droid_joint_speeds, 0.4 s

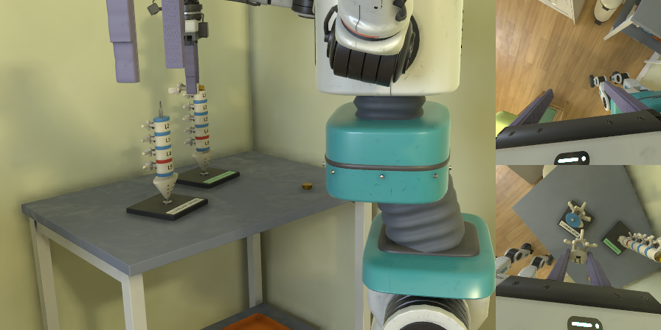R joints 105 51 -96 64 -84 100 1, 545 -420 1068, 0 0 -100, 22 -98 0, 41. L joints 13 124 16 113 133 -101 28, 293 369 1211, 0 0 -100, 0 -100 0, 128. Torso joints 395. Base. Camera -28 1084 1287, 27 -93 -26, -96 -27 -4

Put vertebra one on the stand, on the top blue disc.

[-0.07, -0.75, 0.01, -1.06, 0.00, 0.01, 0.64, 0.75, 0.00, 0.01, 0.00, 0.00, 0.01, 0.00, 0.01, 0.00, 0.000, 0.000, 0.000, 0.000]
